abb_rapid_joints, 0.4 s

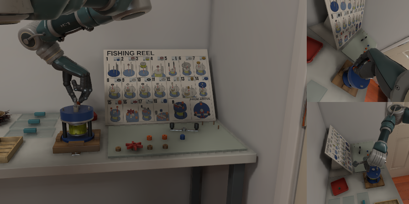R joints 93 38 -109 97 -112 103 -37, 547 -213 136, 1 0 -100, 11 -99 0, 3, tips 15 39 124, 21 57 126, 5 56 125, -10 40 66, -21 40 59. Torso joints 775. Base. Camera -369 -321 361, 96 -14 -26, -14 -99 1
MoveAbsJ [93.5,37.9,-109.0,97.0,-112.0,102.5,-36.9], vmax, fine, tool0;
g_MoveTo 2.6;
Set_thumb [15.0,38.7,124.1];
Set_index [21.2,56.8,125.6];
Set_middle [4.6,55.9,125.0];
Set_ring [-9.8,40.2,65.9];
Set_little [-21.1,39.6,59.1];
Set_torso [775.1];
Set_base [0.0,0.0,0.0];

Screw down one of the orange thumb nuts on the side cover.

MoveAbsJ [86.1,30.7,-99.1,71.1,-89.4,115.6,1.7], vmax, fine, tool0;
g_MoveTo 3.2;
Set_thumb [18.3,38.5,123.6];
Set_index [20.8,56.9,125.6];
Set_middle [4.3,55.0,124.0];
Set_ring [-9.9,40.2,65.2];
Set_little [-20.9,39.6,59.1];
Set_torso [776.2];
Set_base [0.1,0.0,0.0];
